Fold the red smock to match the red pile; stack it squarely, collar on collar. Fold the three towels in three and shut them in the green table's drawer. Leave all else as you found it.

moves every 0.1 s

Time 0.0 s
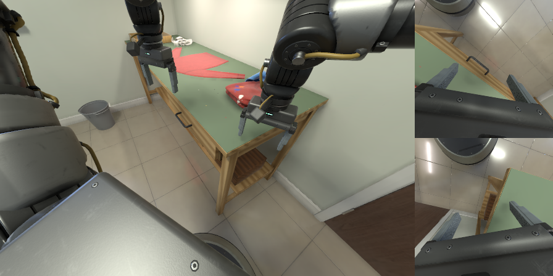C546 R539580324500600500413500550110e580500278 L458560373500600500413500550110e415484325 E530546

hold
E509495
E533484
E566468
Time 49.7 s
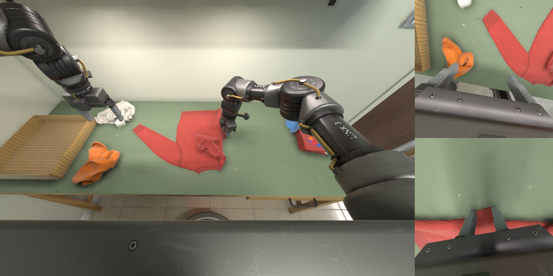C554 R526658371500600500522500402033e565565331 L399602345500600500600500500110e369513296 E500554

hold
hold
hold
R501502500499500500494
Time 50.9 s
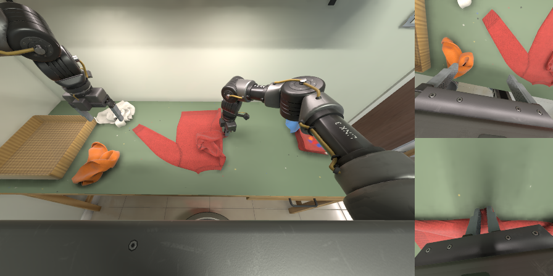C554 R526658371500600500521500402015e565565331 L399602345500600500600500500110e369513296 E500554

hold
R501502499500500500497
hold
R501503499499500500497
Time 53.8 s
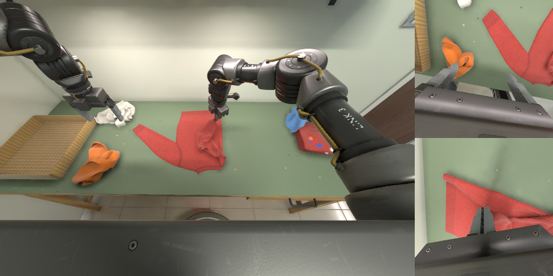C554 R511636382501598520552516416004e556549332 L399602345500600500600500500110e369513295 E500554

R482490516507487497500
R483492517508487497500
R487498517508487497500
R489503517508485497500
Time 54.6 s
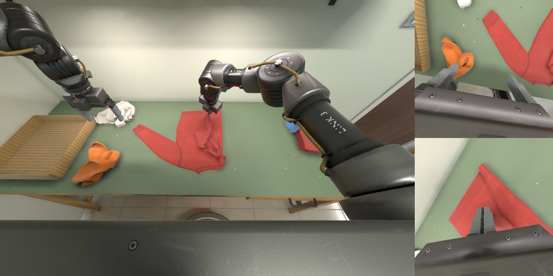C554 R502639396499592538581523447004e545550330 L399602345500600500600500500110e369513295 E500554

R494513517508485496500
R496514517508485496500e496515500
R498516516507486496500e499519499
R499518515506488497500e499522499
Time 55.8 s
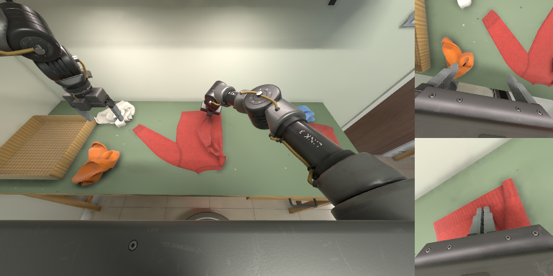C554 R502655410491585552597520484004e541570327 L399602345500600500600500500110e369513295 E500554

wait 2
R500500500500500500514
R500500500500499500510
hold
R500501500
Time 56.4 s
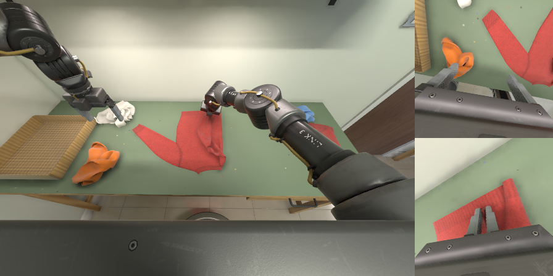C554 R502655410491585552597520484014e541570327 L399602345500600500600500500110e369513295 E500554

hold
hold
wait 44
R500500499500500500512
hold
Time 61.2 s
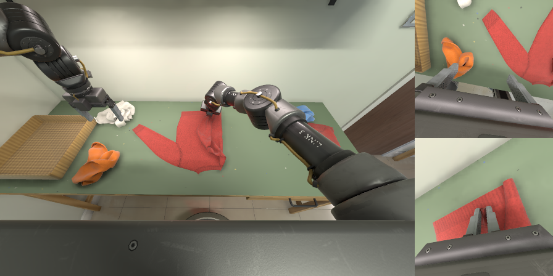C554 R502655410491585552597520484014e541570327 L399602345500600500600500500110e369513295 E500554

hold
R500498500
R501494499
R504486496500500499500
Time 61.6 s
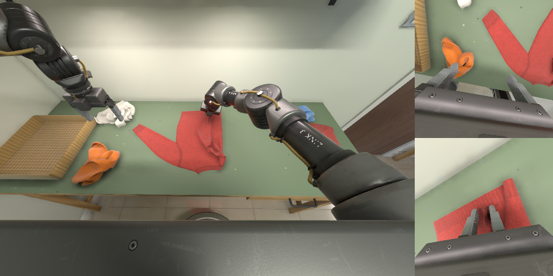C554 R502654409491585552597520484026e541569328 L399602345500600500600500500110e369513295 E500554

R506479493499499499500
R507476491498499499500
R507475491498499499500
R506475491498498498500
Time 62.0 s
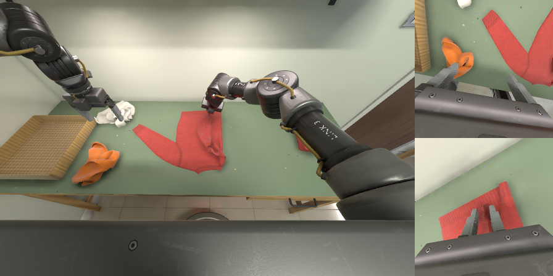C554 R504646407492586551597518485026e549560331 L399602345500600500600500500110e369513295 E500554

R511477490498498498504
R523482485496498498500
R535486480494498499508
R541488477492498499500
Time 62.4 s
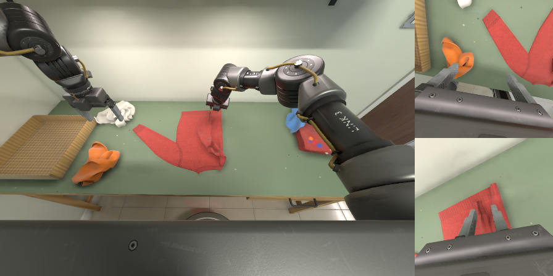C554 R512638401492588547598515487034e560552332 L399602345500600500600500500110e369513295 E500554

R542488477492498499503e542477499
R542489477492498498500e539479497
R541489478493497498504 L503506500500500500489
R541489477492497498500 L513520502500499500500
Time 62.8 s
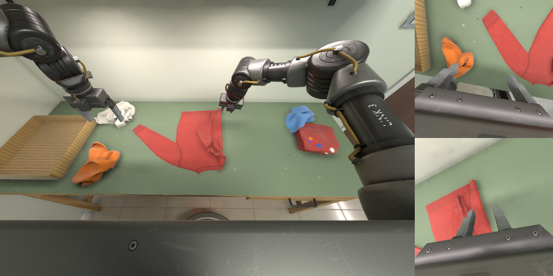C554 R528634392493592538599512489041e576544331 L399603345500600500600500500110e369513296 E500554

R541489477492498498500 L524532505500499500479
R542489478492498498500 L529538506500498500500e511528525
R542489477493498498500 L529539506500498500483
R542488477493498498500 L528540505500498500500
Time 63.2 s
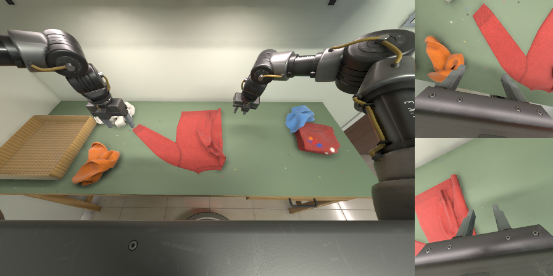C554 R543629383494596529599509491041e591538327 L409616347499600500600501502077e373522304 E500554

R541488476492497498500 L528539505501498500490
R542489477492498498500e529485486 L529539505
R541489478492498499500 L529538506500498499489
R541489478492498498500 L529539506500498499500
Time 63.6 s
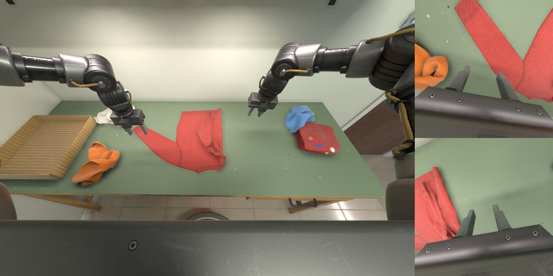C554 R559624375496598520600506493041e603533322 L420631349499600500600501505056e381531314 E500554

R541488477493497498500 L527539505500498500490
R541489477493497498500 L525537504
R541488477493498498500 L521535504501499500500
R541488477492498498500 L515531503
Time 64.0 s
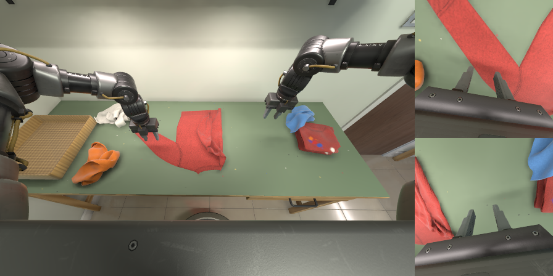C554 R575620366498599511600503496041e614529315 L430646351499600499600501507046e390542321 E500554

R540488477493498498500 L508528502e511517507
R540488477493498498500 L503526500
R535490480494498498500 L501521500
R521494488496499499500 L500513499
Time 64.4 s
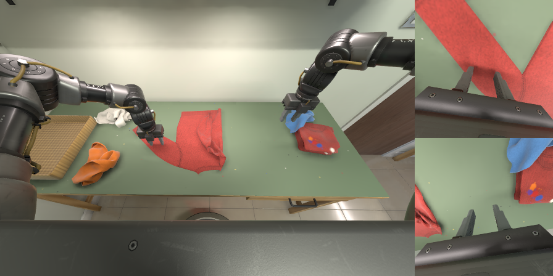C554 R591616357500600502600500499041e622526308 L432656352499600500600501507046e393549323 E500554

R507498496
R500500500499500500500
hold
R500500500
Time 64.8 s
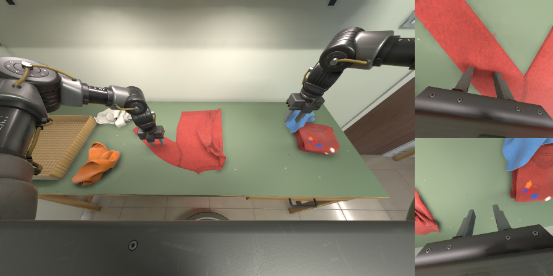C554 R592615356500600500600500499041e623526307 L432658352500600500600500507046e394550323 E500554

hold
hold
L500503500
L500506500
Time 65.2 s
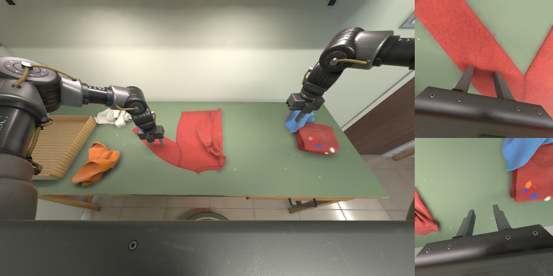C554 R592615356500600500600500499041e623526307 L432658352500600500600500507046e393550324 E500554

hold
L500502500
hold
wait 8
L501502500500500500495
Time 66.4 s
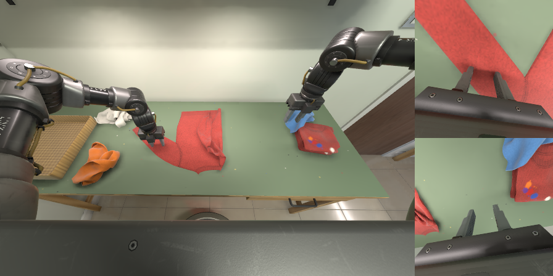C554 R592615356500600500600500499041e623526308 L432659352500600500600500507046e394551324 E500554

L502502500500500500490
L503502500
L503502500499500500490
L503502500
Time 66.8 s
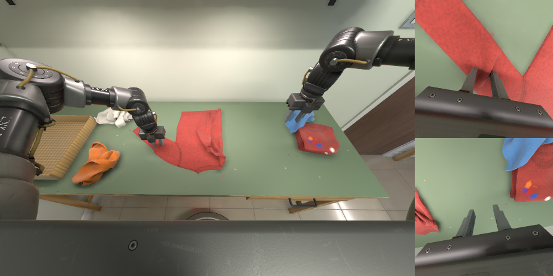C554 R592615356500600500600500499041e623526308 L433659352500600500600500507031e394551324 E500554

L502502500500500500494
L503502500
L502502500500499500495
L503502500
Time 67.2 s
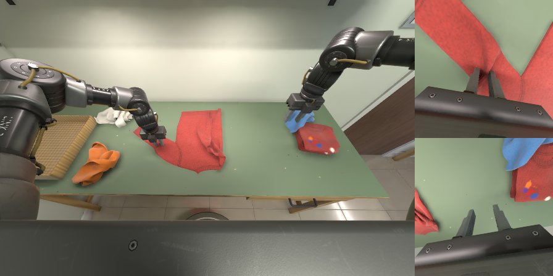C554 R592615356500600500600500499041e623526308 L434659352500600500600500507020e395551324 E500554

L503502500500500500495
L503502500
L503502500500500500495
L504502500
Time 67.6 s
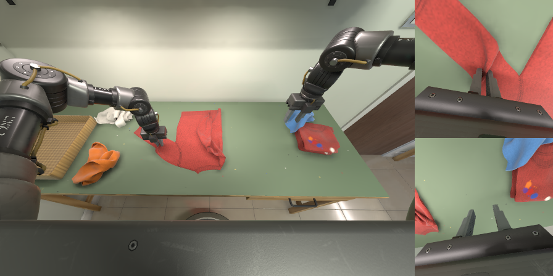C554 R592615356500600500600500499041e623526308 L435659352499600500600501507011e396551325 E500554

L503502500500500500497
L503502500
L503502500500500499495
L504502500
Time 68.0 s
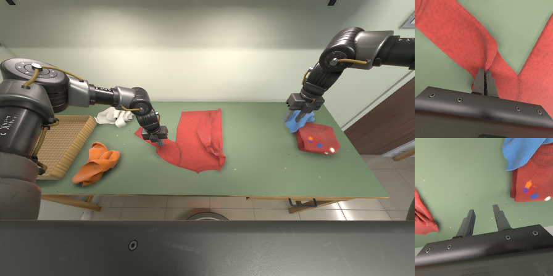C554 R592615356500600500600500499041e623526308 L436659352500600500600500507003e396551325 E500554

L503502500
L503502500
hold
hold
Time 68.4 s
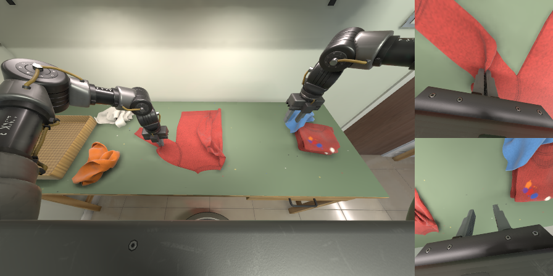C554 R592615356500600500600500499041e623526308 L437659352500600500600500507003e397551325 E500554

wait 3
L504491500
L507479500499500499500
L509471500
L511470500500500499500
